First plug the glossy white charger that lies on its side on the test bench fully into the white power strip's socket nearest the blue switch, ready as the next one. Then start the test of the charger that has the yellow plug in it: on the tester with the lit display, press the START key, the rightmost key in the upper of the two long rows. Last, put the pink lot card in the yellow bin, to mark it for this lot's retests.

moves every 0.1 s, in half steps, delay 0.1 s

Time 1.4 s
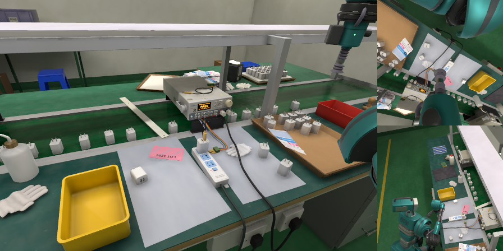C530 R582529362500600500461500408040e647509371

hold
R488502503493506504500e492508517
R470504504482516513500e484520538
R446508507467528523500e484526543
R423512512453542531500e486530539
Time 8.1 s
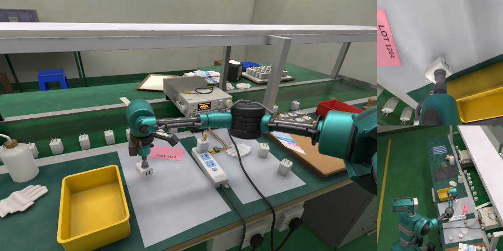C530 R472610375500600500516500401000e545567378

R521490504
R505496501
hold
R500500500
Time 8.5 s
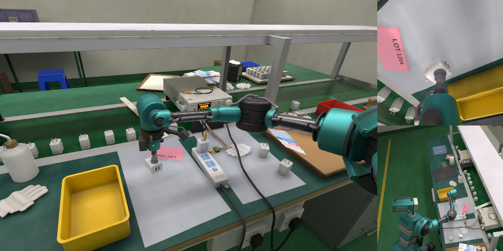C530 R477607376500600500516500401000e550567384

hold
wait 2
R500496500
R500484500e499500494
R500470500e500494488
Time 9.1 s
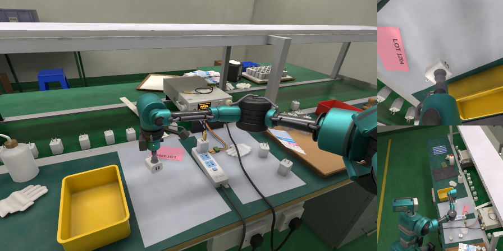C530 R477606376500600500516500401000e550567384

R498458501501500502500e498482485
R498450501e500474484
R500444500e498468485
R500452500e499466487
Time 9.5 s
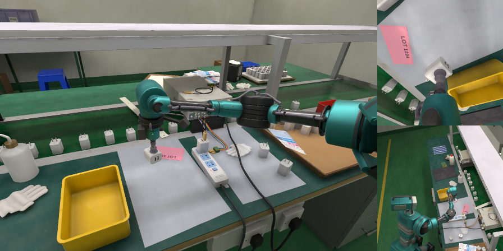C530 R477596376499600500516500401000e549563381

R500458500501500502500e501466486
R499454498e500462484
R500454500e501458483
R500456500e500456481
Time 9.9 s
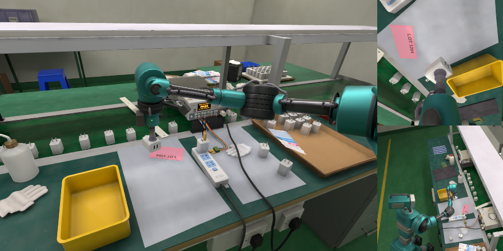C530 R477585376499600500516501401000e549555378

R500456500e502456480
R500460500501500502500e501456478
R500460500e502452473
R500458500e501446467
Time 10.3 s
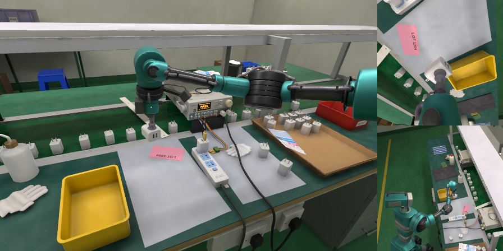C530 R477575376498600501516501401000e549545373

R500462500e498444459
R502474499501500497500e495444447
Re492446437
R502508499501500497500
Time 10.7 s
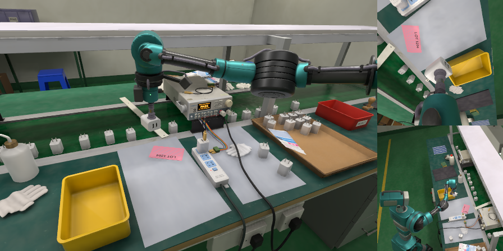C530 R477568376499600500516500401000e549533364

R500512500
R501508502499500498500
R497488502
hold
